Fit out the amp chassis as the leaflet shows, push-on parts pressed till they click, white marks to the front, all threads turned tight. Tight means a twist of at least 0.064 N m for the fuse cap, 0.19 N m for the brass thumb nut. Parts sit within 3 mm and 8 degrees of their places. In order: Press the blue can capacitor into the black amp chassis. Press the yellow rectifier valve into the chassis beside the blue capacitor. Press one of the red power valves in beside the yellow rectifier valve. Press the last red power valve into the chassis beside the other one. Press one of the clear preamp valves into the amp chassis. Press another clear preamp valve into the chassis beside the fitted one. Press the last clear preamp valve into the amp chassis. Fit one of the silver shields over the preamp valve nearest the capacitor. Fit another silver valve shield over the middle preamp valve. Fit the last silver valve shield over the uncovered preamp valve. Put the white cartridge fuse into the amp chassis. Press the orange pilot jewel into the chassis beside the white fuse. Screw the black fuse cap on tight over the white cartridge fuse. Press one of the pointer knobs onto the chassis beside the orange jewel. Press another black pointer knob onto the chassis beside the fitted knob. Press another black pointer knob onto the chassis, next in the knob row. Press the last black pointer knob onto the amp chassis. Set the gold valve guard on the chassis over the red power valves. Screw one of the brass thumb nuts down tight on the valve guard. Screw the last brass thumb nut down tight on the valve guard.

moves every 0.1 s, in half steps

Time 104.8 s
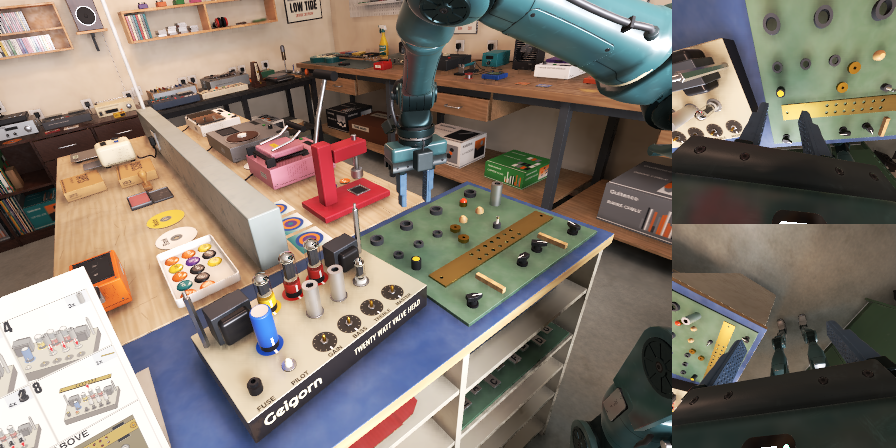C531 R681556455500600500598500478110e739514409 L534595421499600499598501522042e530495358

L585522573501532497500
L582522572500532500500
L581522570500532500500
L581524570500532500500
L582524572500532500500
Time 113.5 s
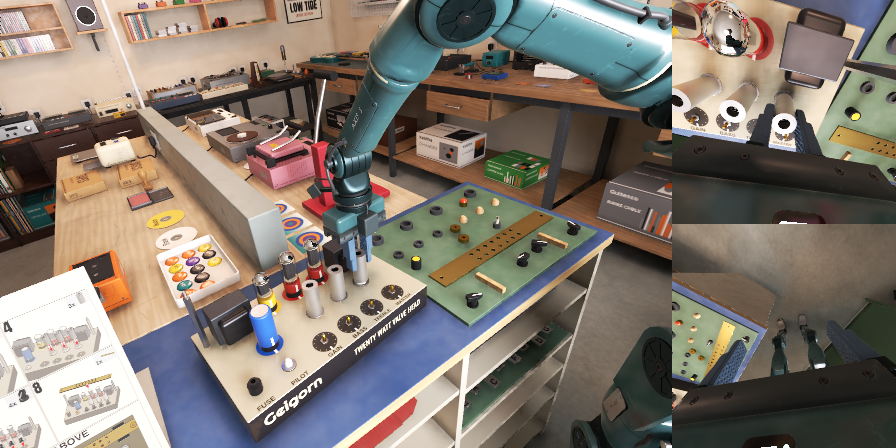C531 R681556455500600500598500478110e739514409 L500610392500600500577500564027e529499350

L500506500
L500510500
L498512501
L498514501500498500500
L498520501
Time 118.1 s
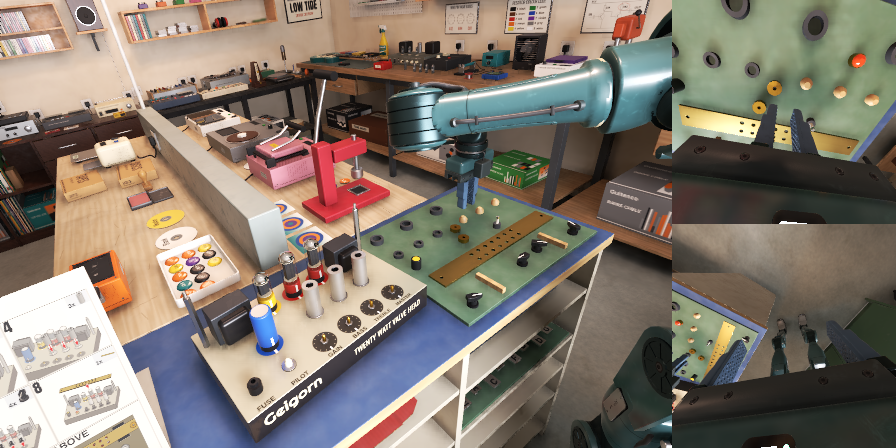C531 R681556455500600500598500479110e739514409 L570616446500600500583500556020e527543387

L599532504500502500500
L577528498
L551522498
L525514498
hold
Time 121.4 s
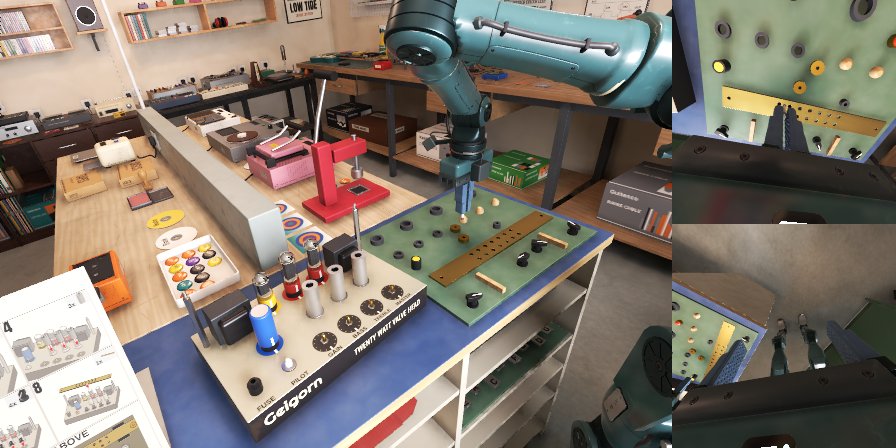C531 R681556455500600500598500478110e739514409 L559607426501600500583499556005e526507375

L410490430498498501500
L412492431
L412492431500498500500
L413494426500496500500
L414496425
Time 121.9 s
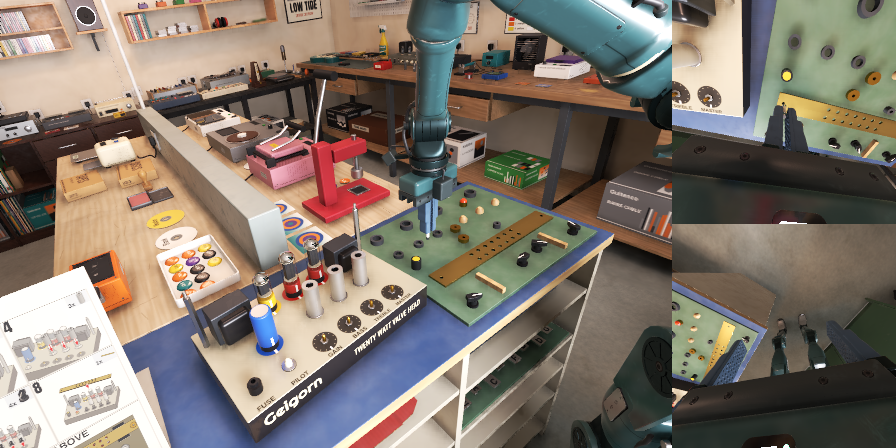C531 R681556455500600500598500478110e739514409 L534605406501600500581499559005e533490361

L414496425498498501500
L414496425498498501500
L416498425498498501500
L417498422500498500500
L418498424500498500500
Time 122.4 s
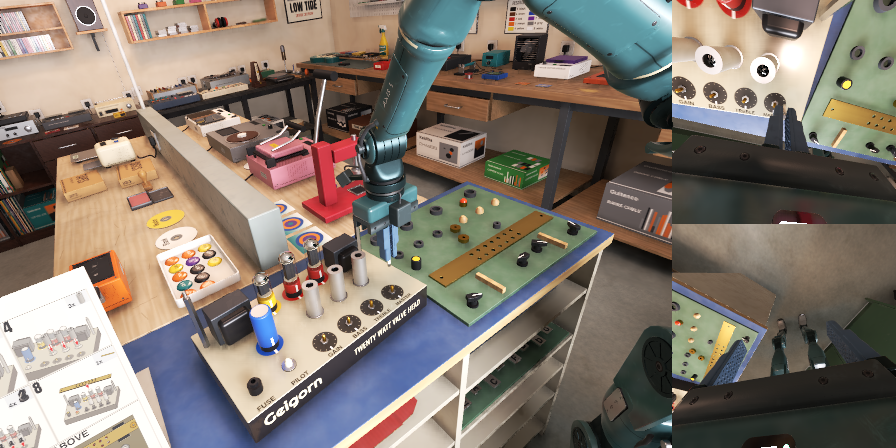C531 R681556455500600500598500478110e739514409 L514604388501600500580499560005e535490346

L417500422498498501500
L415500423498498501500
L417500422500496500500
L419500421
L419500421
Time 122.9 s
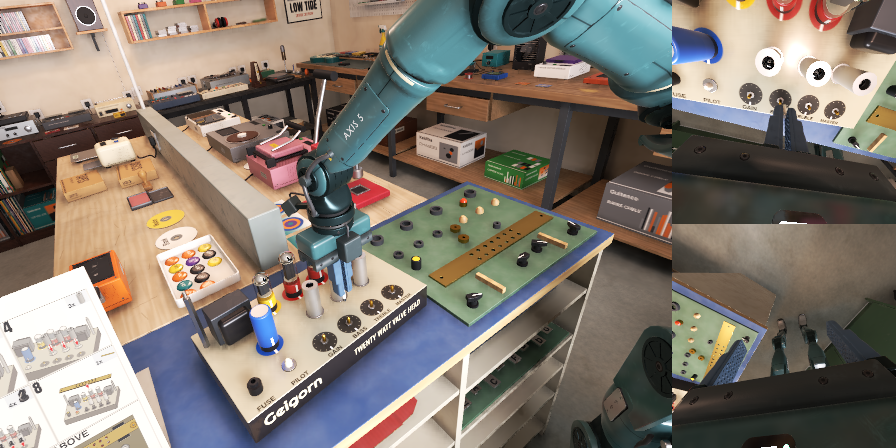C531 R681556455500600500598500478110e739514409 L490604365501600500578499562005e535498333

L417502422498498501500
L418502424
L418504424498498501500
L419506421501498502500
L421508425501498502500
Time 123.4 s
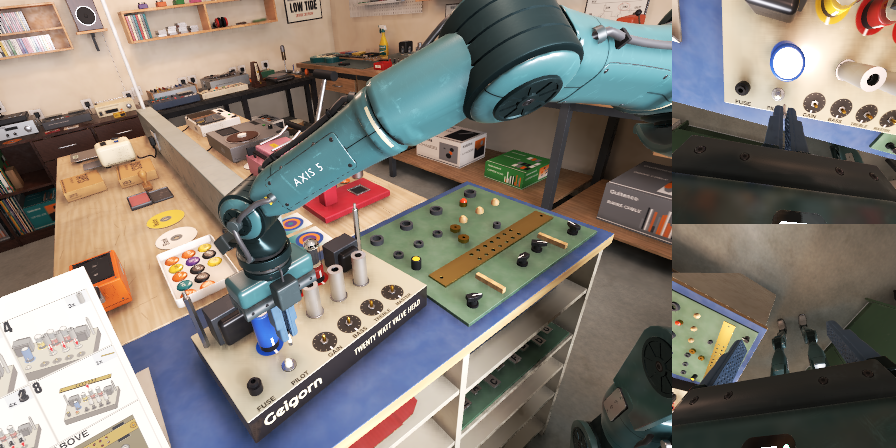C531 R681556455500600500598500479110e739514409 L468605345501600500577499563005e532512328

L425512430
L443516448498498501500
L462518466
L482512484
hold
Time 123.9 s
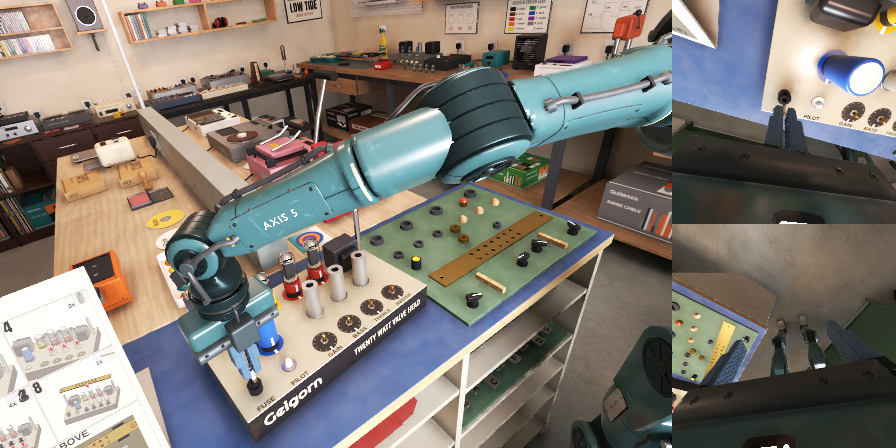C531 R681556455500600500598500479110e739514409 L457608335501600500577499564005e527527333

hold
hold
L498500501
hold
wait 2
L496506506
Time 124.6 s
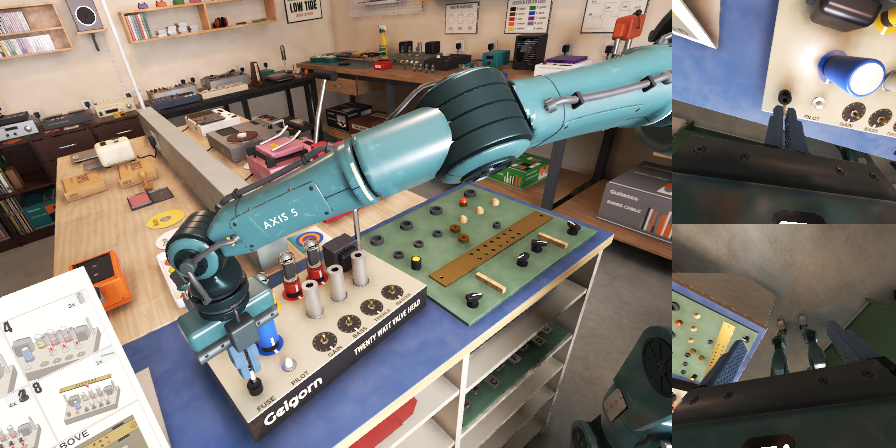C531 R681556455500600500598500478110e739514409 L457608335501600499577500564005e527527333

L493510509
L494510507498502501500e498518501
L498508501
L501506497
hold
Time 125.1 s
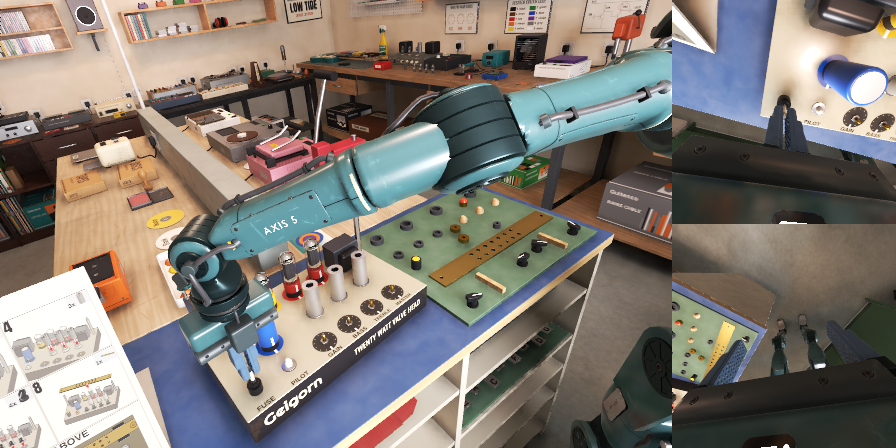C531 R681556455500600500598500478110e739514409 L456610336500600499578501563005e527531333

L500502500
hold
hold
hold
L500504500500498500500
L500510500
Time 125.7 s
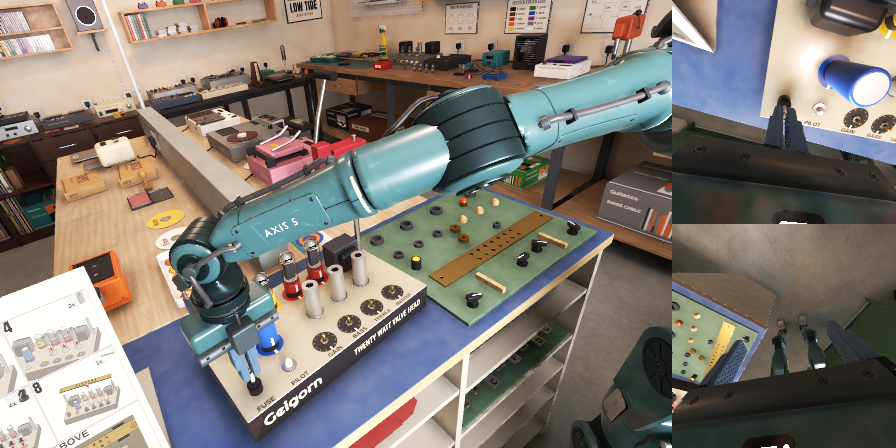C531 R681556455500600500598500478110e739514409 L456611336500600499577501564005e527531333

L500514500
L500514500
L500512500
L500508500
L500506500
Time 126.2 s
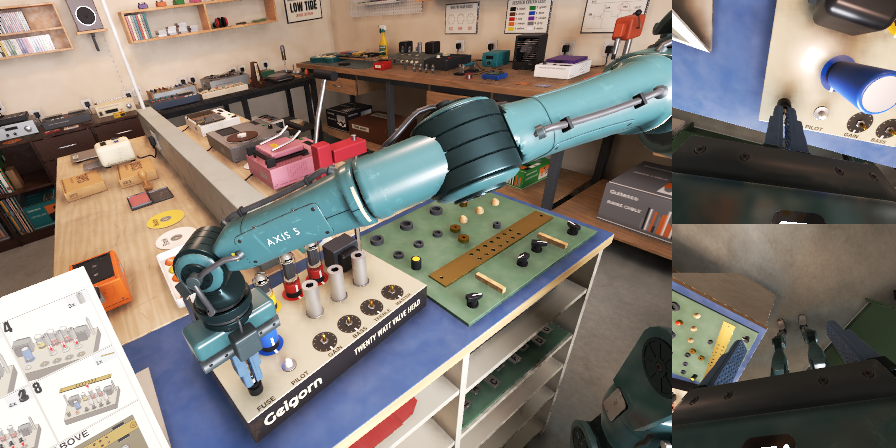C531 R681556455500600500598500478110e739514409 L456614336500600499577501564005e527534334

L500504500e502514495
L500504500e504514494
Le503506497
hold
hold
L500500500502500499510
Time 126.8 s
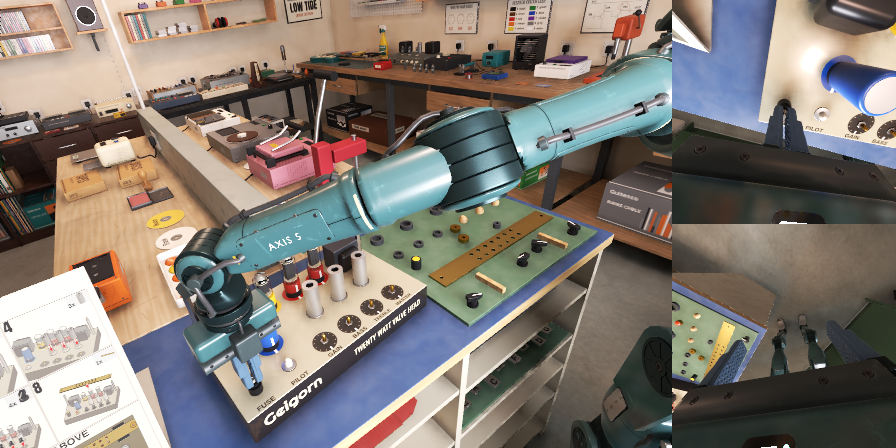C531 R681556455500600500598500478110e739514409 L456614337500600499577501564005e527535333

L500498500502500499508
hold
hold
hold
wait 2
L500478500
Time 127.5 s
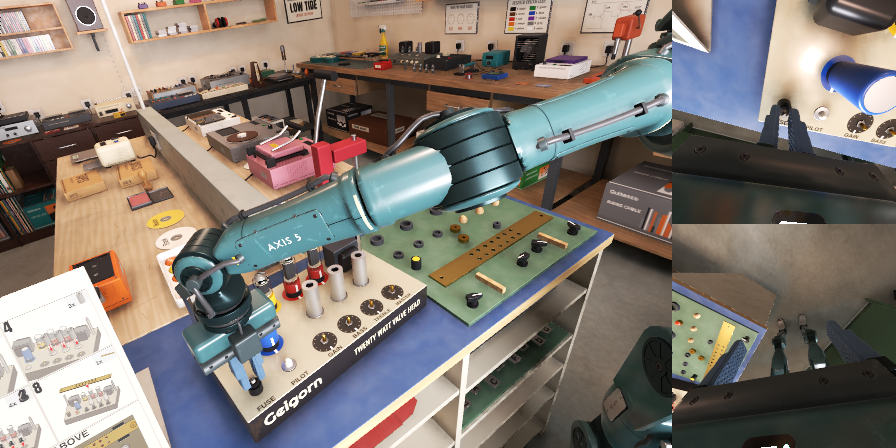C531 R681556455500600500598500478110e739514409 L456614337500600500577500564013e527536333

L503458503
L524458520
L548468541500500500520e524424459
L564478555
L575490566500502500500
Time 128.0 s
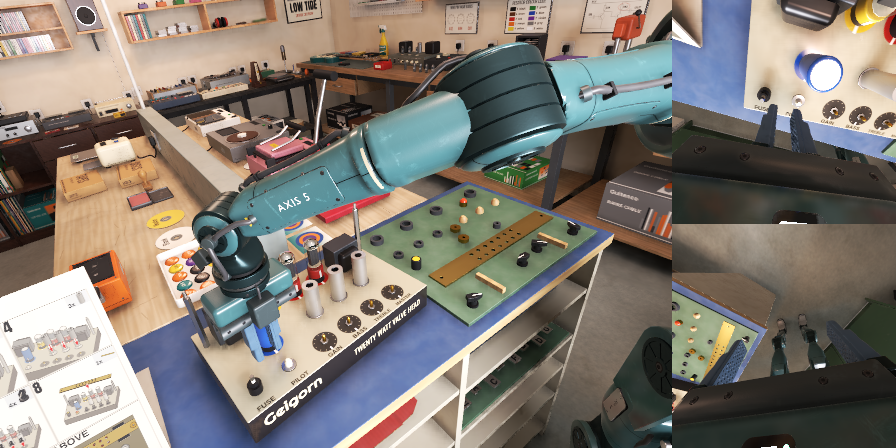C531 R681556455500600500598500478110e739514409 L463606342500600499577500564019e531521326

L581500574
L582504576
L580504577500502500500
L577506576
L576506579502502499500
